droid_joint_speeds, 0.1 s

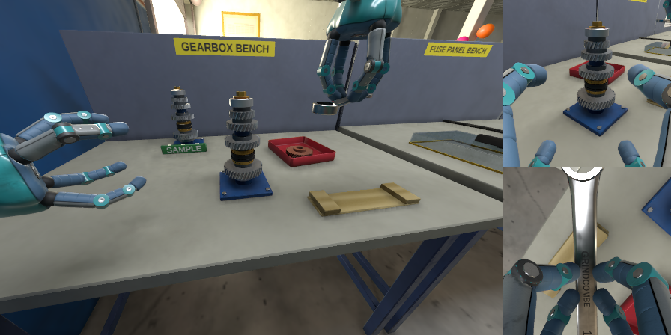R joints 82 84 -64 127 -73 93 -94, 349 -305 238, -4 -1 -100, 91 -41 -3, 21, tips 0 -17 121, 16 0 122, 0 17 121, -18 0 122. L joints 33 46 -53 117 -129 4 -44, 438 30 170, 43 -91 -1, -64 -31 70, 90, tips 0 52 123, 51 0 123, 0 -51 124, -51 0 123. Torso joints 437. Base. Camera 158 -41 259, 79 -40 -46, -45 -89 0

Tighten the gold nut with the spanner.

[-0.50, 0.37, -0.12, 0.10, -0.32, -0.39, 0.42, 0.96, 0.000, 0.000, 0.000, 0.000, 0.000, 0.000, 0.000, 0.000, 0.000, 0.000, 0.000, 0.000, 0.00, 0.01, 0.00, 0.01, 0.00, -0.01, 0.00, 0.29, 0.000, 0.000, 0.000, 0.000, 0.000, 0.000, 0.000, 0.000, 0.000, 0.000, 0.000, 0.000, 0.000, 0.000, 0.000, 0.00]
